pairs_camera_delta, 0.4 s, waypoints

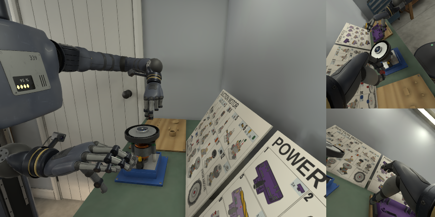R -108 151 369, 77 61 19, 63 -71 -32, 96, tips 15 -12 123, 21 106 124, 4 106 125, -13 107 122, -28 104 102. L -55 30 664, 0 97 26, 1 -26 97, 7, tips 15 -35 124, 23 -57 125, 6 -58 125, -10 -41 57, -22 -42 51. Base. Camera 372, -1 -96 -28

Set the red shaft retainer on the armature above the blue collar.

R: position x=+0 y=+0 z=+0 thumb thumb_x=+0 thumb_y=+0 thumb_z=+0 index index_x=+0 index_y=+0 index_z=+0 middle middle_x=+0 middle_y=+0 middle_z=+0 ring ring_x=+0 ring_y=+0 ring_z=+0 little little_x=+0 little_y=+0 little_z=+0 | L: position x=-14 y=+6 z=-97 rotation rx=-0.8 ry=+1.8 rz=+0.3 grip=-7 thumb thumb_x=+1 thumb_y=-10 thumb_z=-3 index index_x=-1 index_y=+5 index_z=-2 middle middle_x=+0 middle_y=+5 middle_z=-2 ring ring_x=+0 ring_y=-2 ring_z=-1 little little_x=+0 little_y=+0 little_z=+0 | base forward=+0 left=+0 turn_left=+0.0
